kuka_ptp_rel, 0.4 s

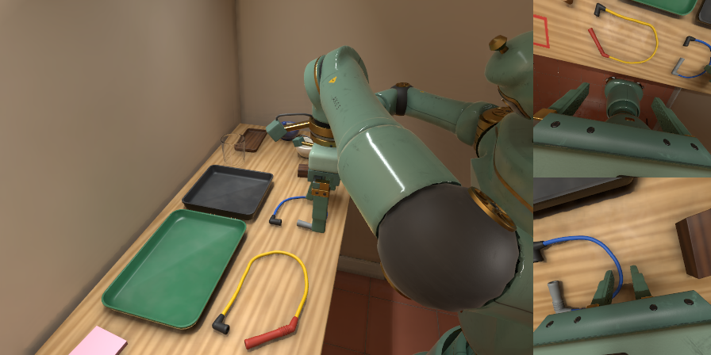R joints 100 53 -89 115 102 -98 93, 539 -234 23, 24 -1 -97, 1 -100 1, 30. L joints 144 32 -99 104 162 -115 109, 461 118 255, 0 0 -100, 0 -100 0, 110. Torso joints 185. Camera 411 604 617, 25 -80 -54, -96 -29 -1

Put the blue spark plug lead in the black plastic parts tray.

R: PTP_REL {A1 -1.40, A2 -0.15, A3 0.05, A4 -0.69, A5 -1.84, A6 1.34, A7 -1.90}
